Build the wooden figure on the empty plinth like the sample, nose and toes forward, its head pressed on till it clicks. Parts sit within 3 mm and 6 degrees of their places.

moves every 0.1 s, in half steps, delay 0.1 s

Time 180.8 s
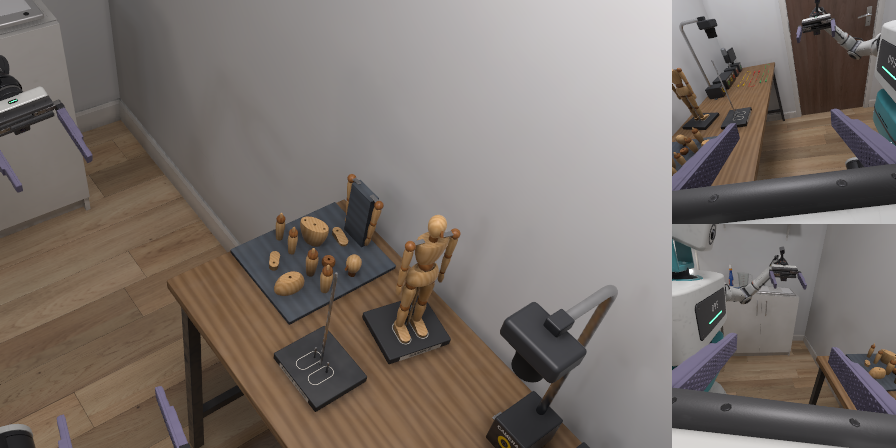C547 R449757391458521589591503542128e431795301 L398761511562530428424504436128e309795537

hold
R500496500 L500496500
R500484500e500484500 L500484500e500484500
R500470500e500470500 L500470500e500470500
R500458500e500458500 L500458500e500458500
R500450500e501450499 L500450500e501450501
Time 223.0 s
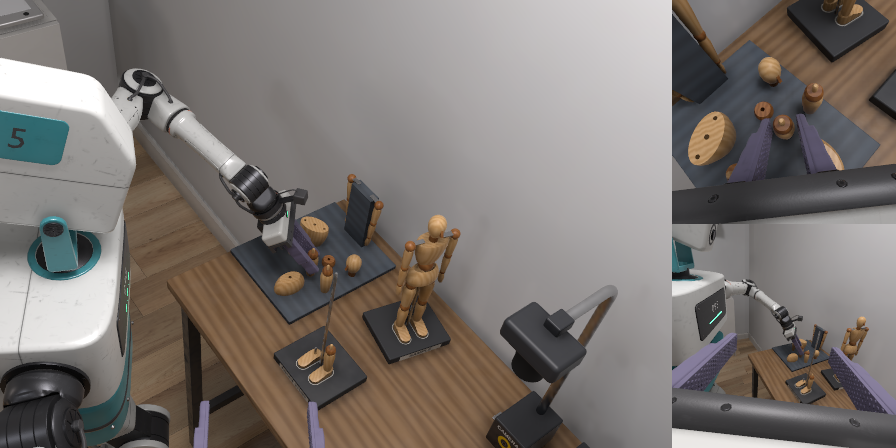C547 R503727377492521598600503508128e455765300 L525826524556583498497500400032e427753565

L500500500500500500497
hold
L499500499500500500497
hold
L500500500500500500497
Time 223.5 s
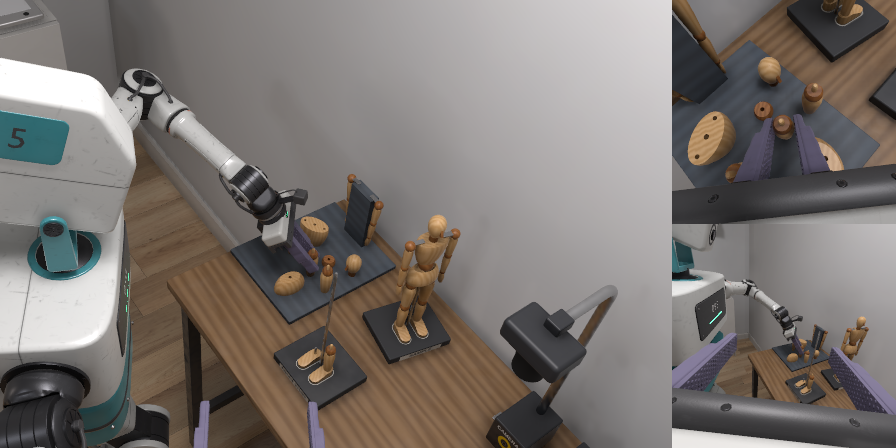C547 R503727377492521598600503508128e455765300 L525826523556583498497500400027e427753565

hold
L500496500
L500482500
L500466500
L500462500
L501468501
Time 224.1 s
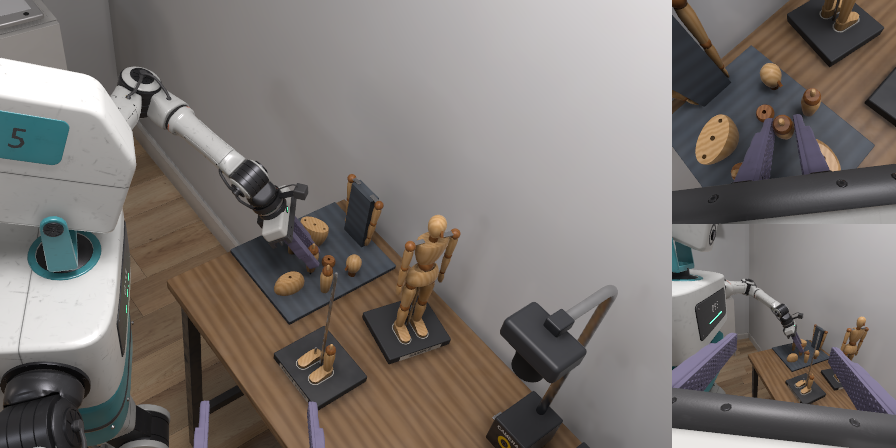C547 R503727377492521598600503508128e455765300 L525821523556583498497500400027e426752565

L501482501
hold
hold
L500480497
L500460492500502500500
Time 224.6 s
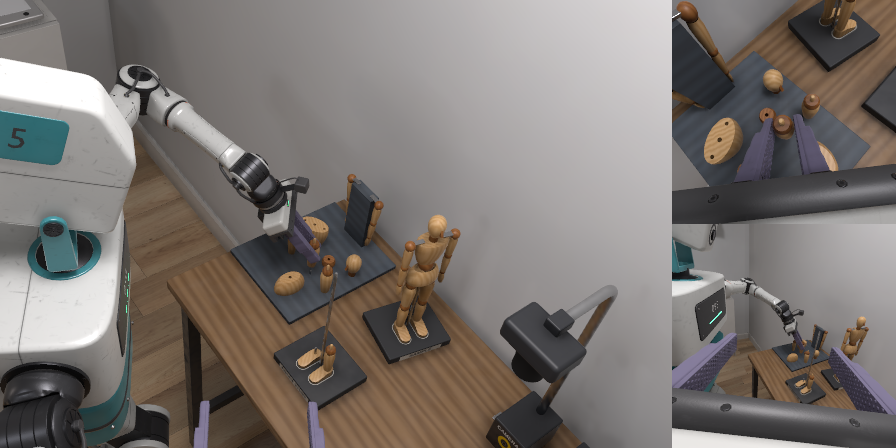C547 R503727377492521598600503508128e455765300 L525818524556583498497500400027e425750566

L505438473500508500500
L508426451500516500500
L511414431500522500500
L513408424500524500500e551480490
L514406420500524500500
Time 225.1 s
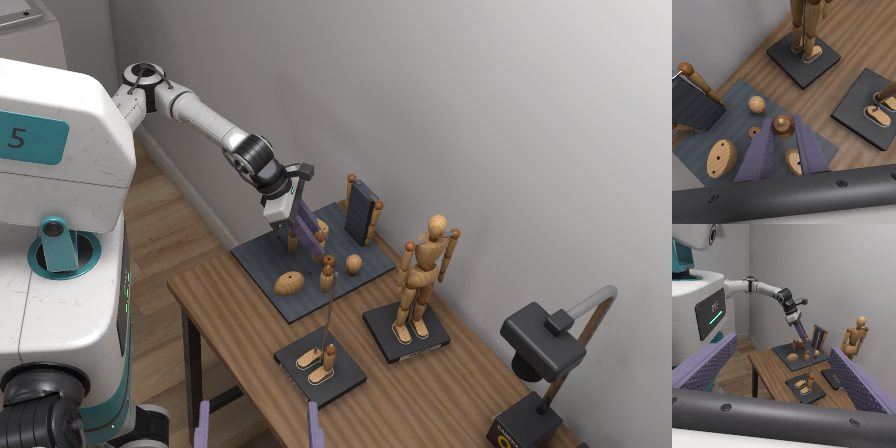C547 R503727377492521598600503508128e455765300 L527798512555583491485500401027e430748565

L514404420500524500500
L513406421500524500500
L513406421500526500500
L513406421500526500500
L511406420500524500500e566458462
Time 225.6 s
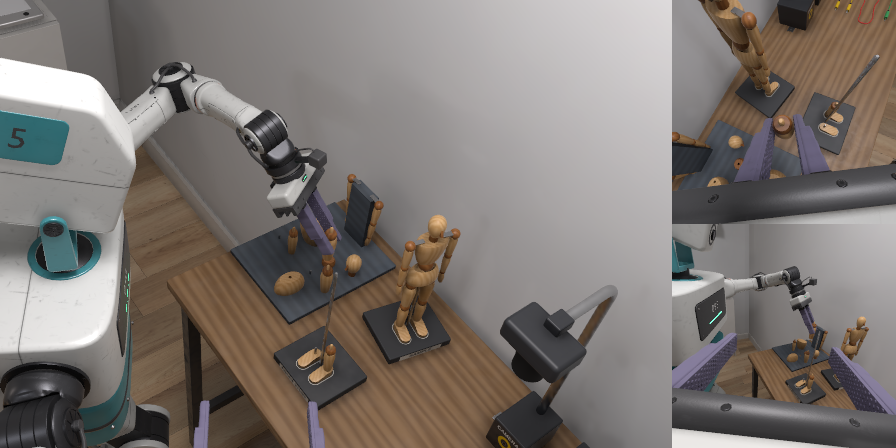C547 R503727377492521598600503508128e455765300 L530772490552583479462500408027e448741559

L511408417499524499500e562454457
L513410415499526499500
L513422415500528500500
L511440420500526500500
L510470432499522499500
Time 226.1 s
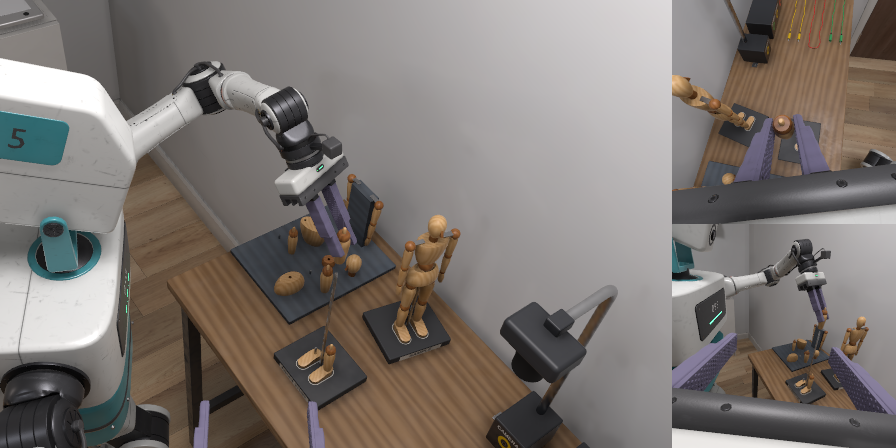C547 R503727377492521598600503508128e455765300 L533749467545583467441500420027e465730546

L507502449499516499500
L505544470499510499500
L503574486
L501590496
L500594500
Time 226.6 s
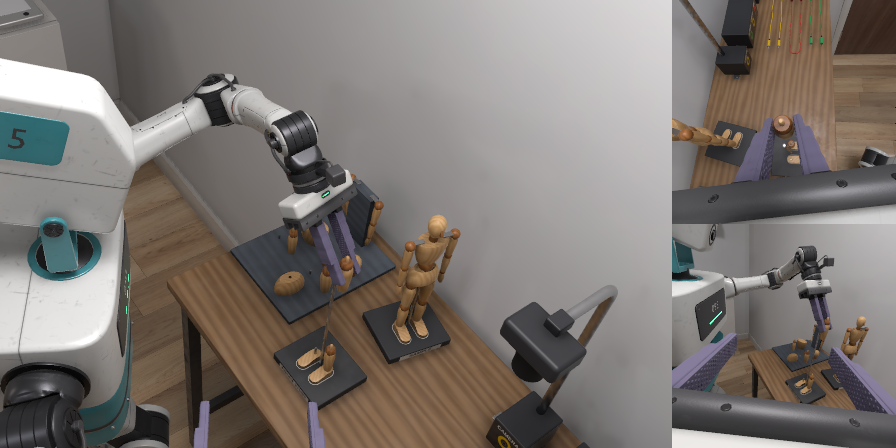C547 R503727377492521598600503508128e455765300 L535758457542583462432500426027e471732541

L500594500
L500594500
L500594500
L500592500e490536507
L499580501
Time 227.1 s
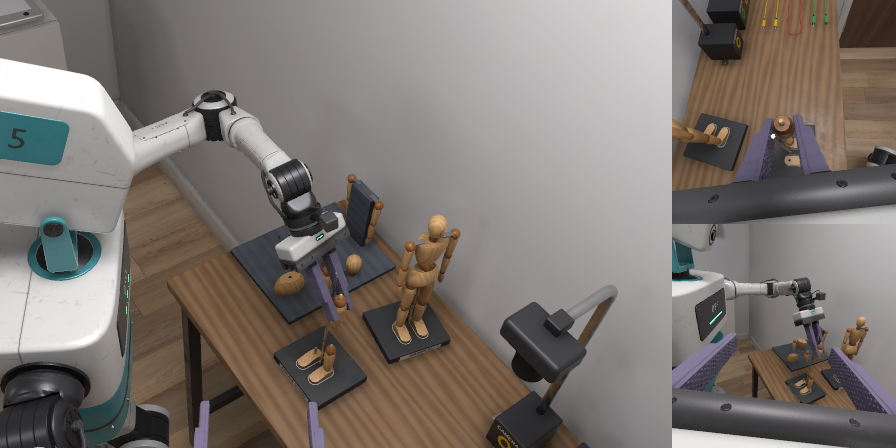C547 R503727377492521598600503508128e455765300 L535781457542583462432500426027e469745544

L499564501
L500546500
L500530500
L500514500
hold
